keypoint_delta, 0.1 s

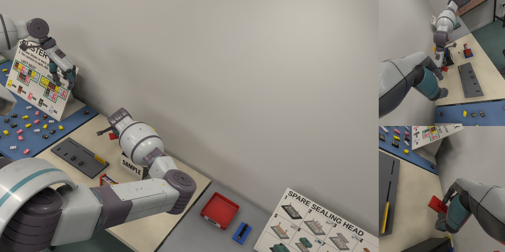R -140 1178 1213, 23 96 15, -39 -5 92, 17, tips 25 32 133, 26 83 135, 9 55 78. L -396 948 1248, 0 100 -1, -96 0 29, 17, tips 22 -32 153, 23 -84 155, 9 -55 93. Base. Camera 1274, 11 66 75, 99 -17 0

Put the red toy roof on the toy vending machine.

R506461452484499533485500498t500507497i501491497m500500500 L500499499505501499496501502t500500500i500500500m500500500 B500500500
